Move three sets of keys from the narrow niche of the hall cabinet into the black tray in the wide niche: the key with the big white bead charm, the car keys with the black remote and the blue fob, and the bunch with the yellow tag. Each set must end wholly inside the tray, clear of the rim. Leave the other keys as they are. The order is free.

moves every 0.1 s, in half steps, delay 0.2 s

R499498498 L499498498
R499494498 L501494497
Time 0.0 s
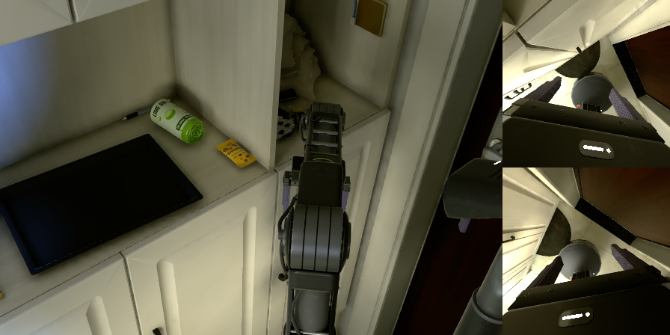C542 R638732456500600500599500489110e629655372 L540732466500600500599500490110e528655383

R501480497e500482500 L501480497e500482500
R501464497e500464500 L499464498e500464500
R501452497e502456499 L499452498e500456500
R499450498e502458499 L501450497e499458498
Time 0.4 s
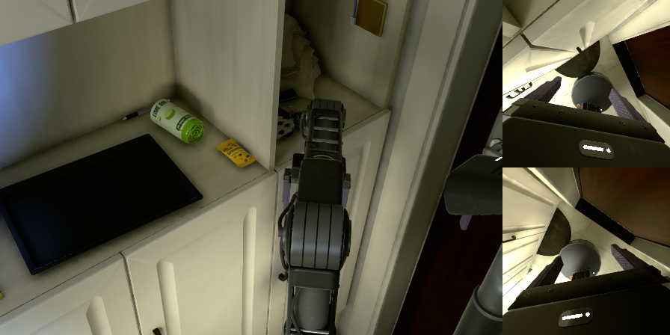C542 R639729456500600500599500489110e629654372 L540729466500600500599500490110e528654383

R499454498e500460500 L501454497e499460498
R500458496e499460498 L501456497e500460500
R501458497e499460498 L499458498e500460500
R499462498e500460500 L498462496e500460500
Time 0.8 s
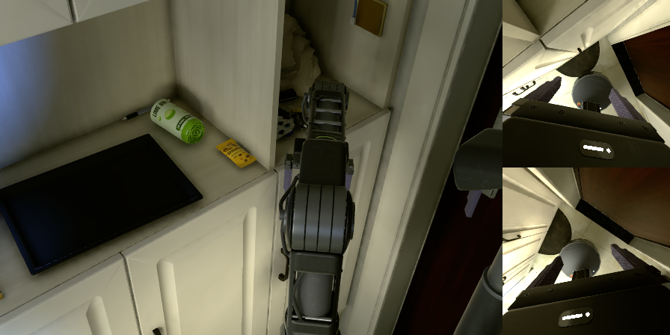C542 R638718456500600500599500489110e629644372 L540719466500600500599500490110e527644383

R499474498e498462501 L500474496e502460499
L501490497
R501498497
hold
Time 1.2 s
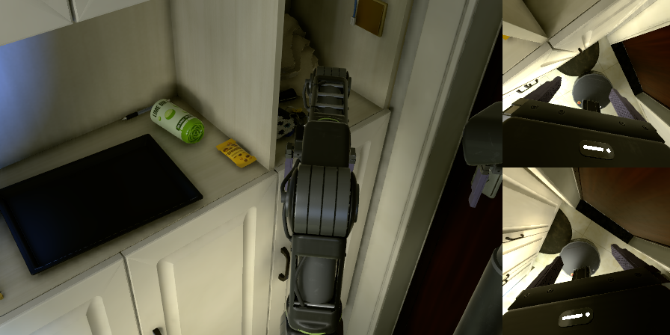C542 R638712456500600500599500489110e629635372 L540712466500600500599500490110e528635383

hold
hold
L505494504504496500460
L509492511508490502460
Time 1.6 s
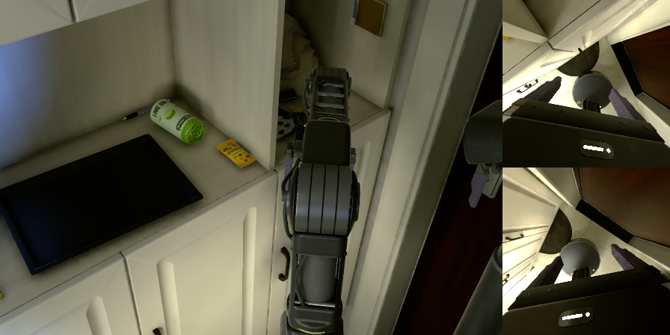C542 R638712456500600500599500489110e629635372 L540712466500600500599500490110e528635383

L515488519514484504460
L521484530518478504500
L524482535521474505460
L525482537521474505460
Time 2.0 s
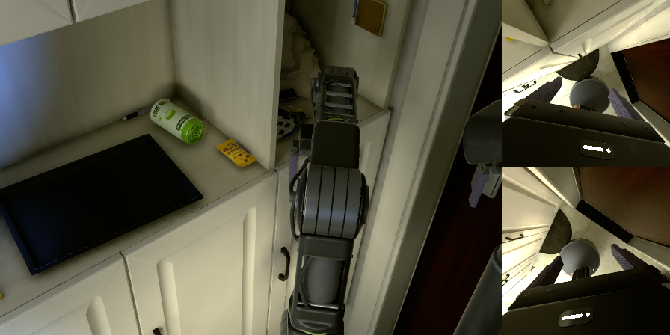C542 R638712456500600500599500489110e629635372 L542710470498600508600502499102e530635382

L525480537522474506460
L525480537523472505464
L526480536523472505500
L525480537522472506500
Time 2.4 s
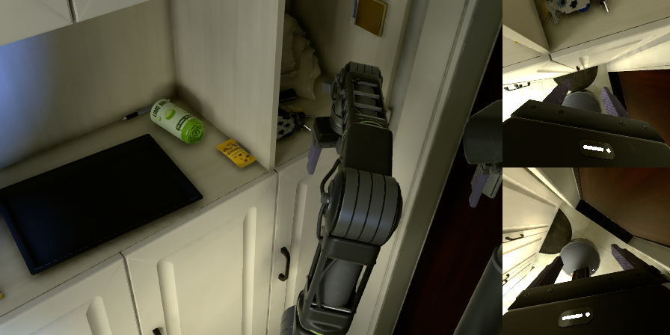C542 R639712456500600500599500489110e629635372 L548706479490597522598505520066e541635380

L520480541521472505500
L513480545521472505500
L507480553521472505500
L501482564519470506500
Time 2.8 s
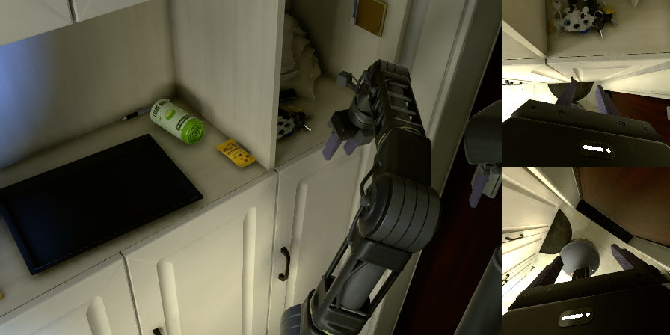C542 R639712456500600500599500489110e629635372 L553702488480592534590504542044e554639380

L487484576515468506500
L476486584511468503500
L467490585508472502500
L464492579507478501500
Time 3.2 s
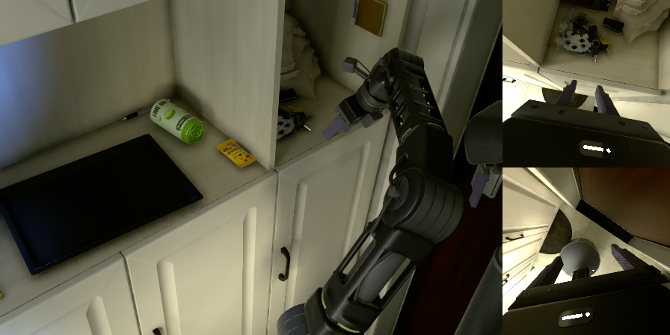C542 R639712456500600500599500489110e629635372 L552699504467586538577502563044e566646391

L468494559504484500500
L476496536502490499500
L488496516
hold
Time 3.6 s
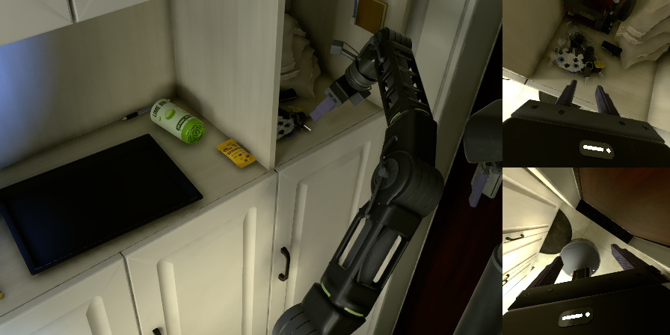C542 R639712456500600500599500489110e629635372 L545698519460585535566501575044e567655411

hold
L499498498
hold
hold
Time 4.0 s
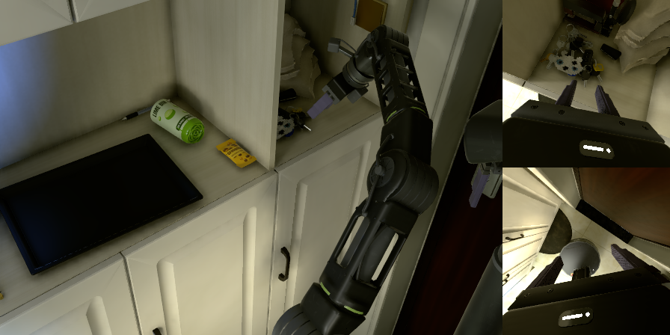C542 R639712456500600500599500489110e629635372 L544698521460585535566500576044e566656414

hold
L498496496
hold
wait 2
L497502499501498506496
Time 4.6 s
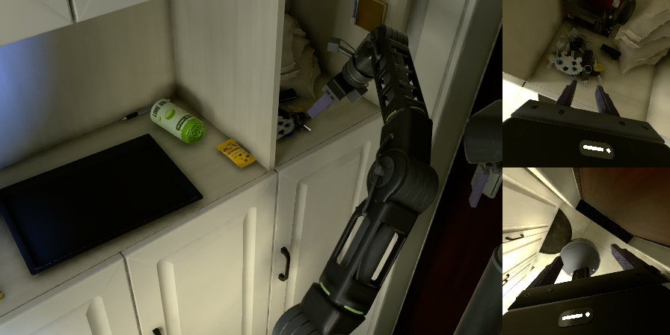C542 R639712456500600500599500489110e629635372 L544697521460585535566500575044e565656414

L494508501502496512500
L493516504504492520500
L489520506506490527500
L489524509507490533496
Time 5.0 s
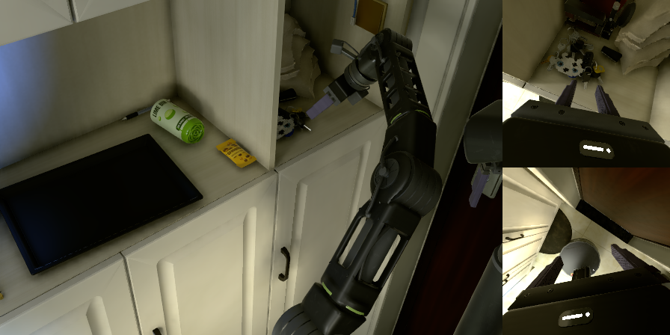C542 R639712456500600500599500489110e629635372 L543699521454582535564503577044e567658414

L489524509505490534500
L488522507505490534496
L488522507506490531500
L486522508505494522500e527550515
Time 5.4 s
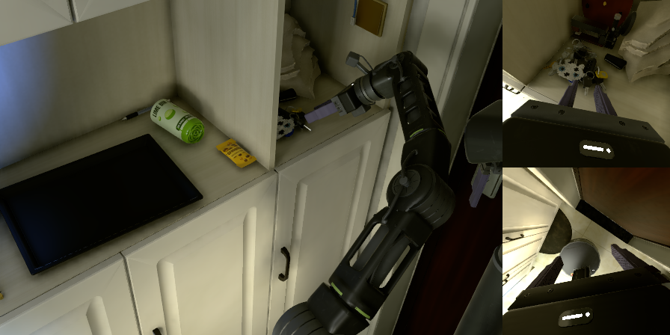C542 R639712456500600500599500489110e629635372 L541704523433566533555515582033e576667417

L482522510502496512500
L480520509501498506500
L480518509
L480510509
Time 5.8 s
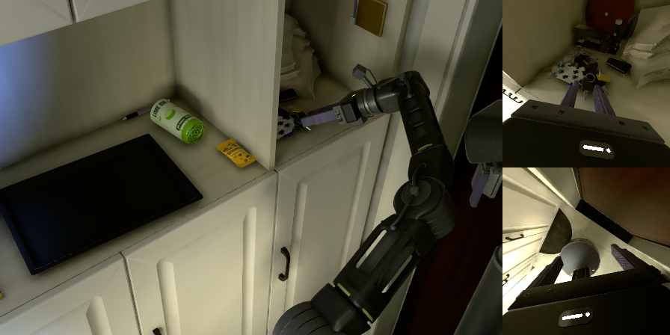C542 R639712456500600500599500489110e629635372 L538709526422555531549521585033e581678420

L481502506
L488498502
hold
hold
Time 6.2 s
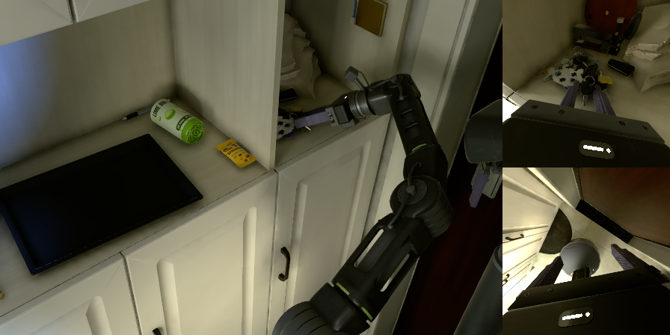C542 R639712456500600500599500489110e629635372 L534711528422555531549521585033e581679422

hold
L499500498
hold
hold
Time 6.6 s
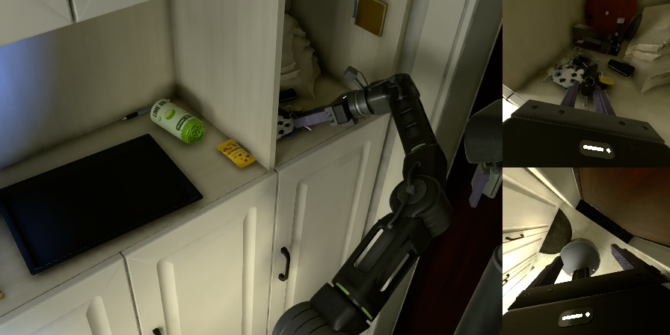C542 R639712456500600500599500489110e629635372 L534711528422555531549521585033e580679422

hold
hold
hold
hold
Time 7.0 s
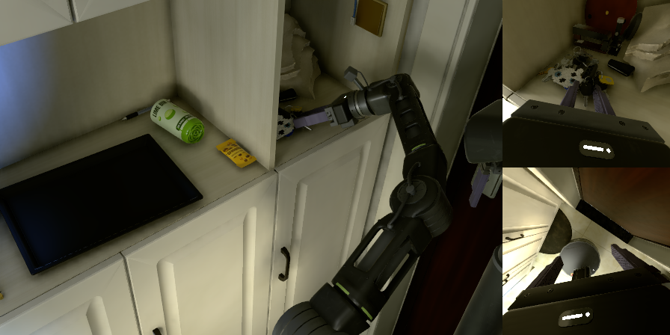C542 R639712456500600500599500489110e629635372 L534712528422555531549521585033e580679422

hold
hold
hold
hold
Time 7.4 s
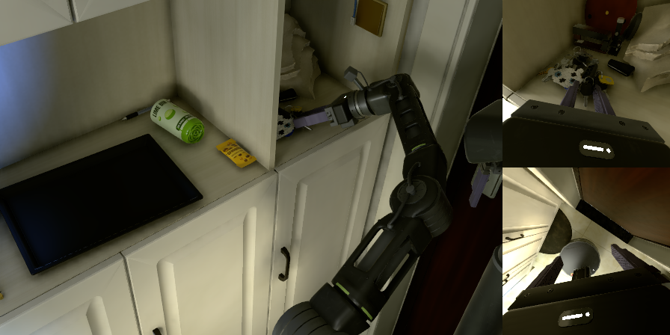C542 R639712456500600500599500489110e629635372 L534712528422555531549521585033e580679422

L499498498500500500496
hold
hold
hold
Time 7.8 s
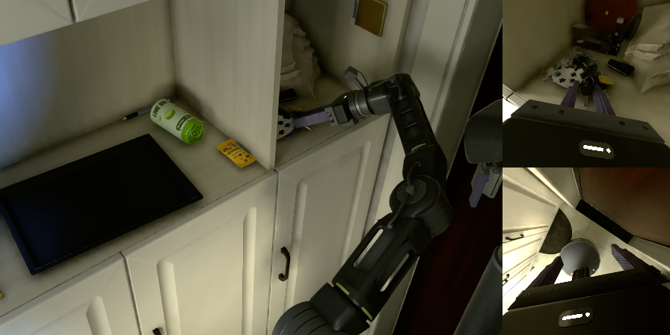C542 R639712456500600500599500489110e629635372 L534711528422555531549521585033e580679422

L498498496500500500496
hold
L499498498500500500496
hold
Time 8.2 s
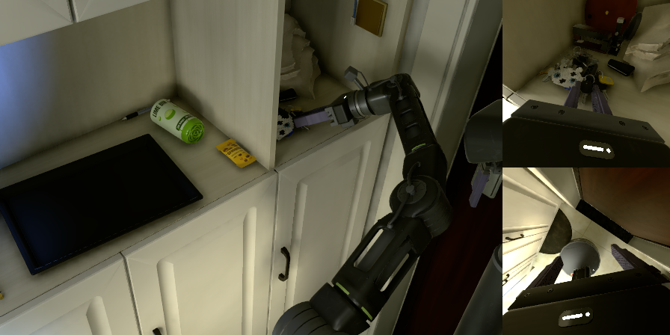C542 R639712456500600500599500489110e629635372 L534711528422554531549521585025e580679422

L498500496500500500496
hold
L497498499502500499496
L497498499
